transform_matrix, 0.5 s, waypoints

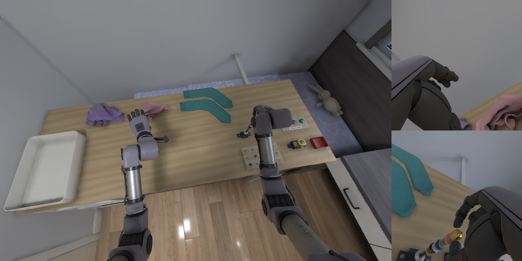R 562 -368 995, 0 -1 -100, 97 -25 0, 10, tips 15 29 108, 22 64 110, 5 43 72, -11 41 64, -27 38 58. L 606 209 1017, 52 24 -82, -80 -21 -57, 96, tips 15 12 123, 26 -105 124, 5 -106 125, -16 -106 122, -40 -102 103. Base. Camera 221 -8 1673, 43 -5 -90, -12 -99 0
right matrix: 0.252 0.968 -0.005 0.562 0.968 -0.252 -0.006 -0.368 -0.007 -0.003 -1.000 0.995; gripper: 0.010; thumb: 0.015 0.029 0.108; index: 0.022 0.064 0.110; middle: 0.005 0.043 0.072; ring: -0.011 0.041 0.064; little: -0.027 0.038 0.058
left matrix: 0.310 -0.797 0.519 0.606 -0.948 -0.214 0.238 0.209 -0.079 -0.566 -0.821 1.017; gripper: 0.096; thumb: 0.015 0.012 0.123; index: 0.026 -0.105 0.124; middle: 0.005 -0.106 0.125; ring: -0.016 -0.106 0.122; little: -0.040 -0.102 0.103
base: 0.000 0.000 0.000

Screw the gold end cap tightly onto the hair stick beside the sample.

right matrix: -0.746 0.666 -0.006 0.564 0.666 0.746 0.000 -0.365 0.004 -0.004 -1.000 0.996; gripper: 0.009; index: 0.023 0.064 0.110; middle: 0.005 0.043 0.074; ring: -0.012 0.040 0.066; little: -0.027 0.038 0.059
left matrix: 0.311 -0.796 0.520 0.607 -0.947 -0.214 0.239 0.209 -0.079 -0.566 -0.820 1.017
